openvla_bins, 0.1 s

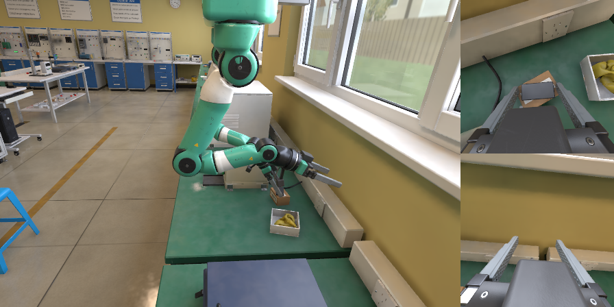R 329 77 858, 90 36 24, 8 41 -91, 80. L 230 164 1214, 52 81 26, -18 40 -90, 80. Base. Camera 698, 3 -91 -41

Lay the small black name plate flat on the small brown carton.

128 128 128 128 128 128 255 128 126 127 128 128 128 254 128 128 128
